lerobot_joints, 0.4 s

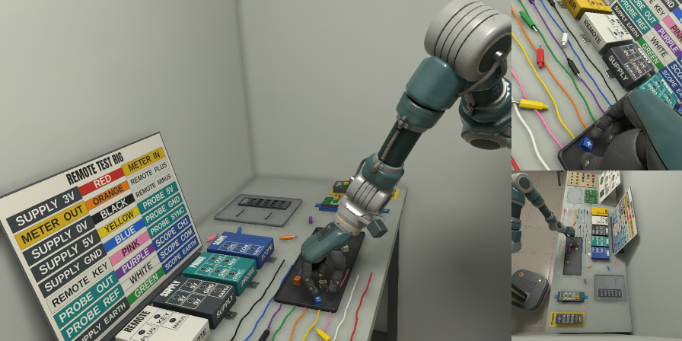R joints 127 -5 146 128 163 28 54, 422 -377 49, -1 0 -100, 68 -73 0, 10, tips 15 29 124, 16 64 126, 6 43 74, -10 40 66, -21 39 59. Torso joints 631. Base. Camera 1039 26 561, -70 -64 -32, -64 76 -10
{"j1.pos": 126.7, "j2.pos": -5.1, "j3.pos": 146.2, "j4.pos": 128.2, "j5.pos": 163.4, "j6.pos": 28.1, "j7.pos": 53.9, "grip.pos": 10, "thumb_x.pos": 15.1, "thumb_y.pos": 28.9, "thumb_z.pos": 124.3, "index_x.pos": 15.6, "index_y.pos": 64.3, "index_z.pos": 125.6, "middle_x.pos": 6.2, "middle_y.pos": 43.3, "middle_z.pos": 74.2, "ring_x.pos": -10.1, "ring_y.pos": 40.4, "ring_z.pos": 65.7, "little_x.pos": -20.9, "little_y.pos": 39.3, "little_z.pos": 59.4, "t1.pos": 631.5, "forward.pos": 0.0, "left.pos": 0.0, "turn_left.pos": 0.0}

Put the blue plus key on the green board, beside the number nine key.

{"j1.pos": 125.6, "j2.pos": -4.1, "j3.pos": 145.8, "j4.pos": 127.1, "j5.pos": 163.1, "j6.pos": 28.7, "j7.pos": 53.7, "grip.pos": 11, "thumb_x.pos": 15.0, "thumb_y.pos": 29.0, "thumb_z.pos": 124.3, "index_x.pos": 15.5, "index_y.pos": 64.6, "index_z.pos": 125.6, "middle_x.pos": 6.1, "middle_y.pos": 43.3, "middle_z.pos": 74.0, "ring_x.pos": -10.1, "ring_y.pos": 40.4, "ring_z.pos": 65.3, "little_x.pos": -20.6, "little_y.pos": 39.4, "little_z.pos": 59.5, "t1.pos": 631.4, "forward.pos": 0.0, "left.pos": -0.1, "turn_left.pos": 0.0}
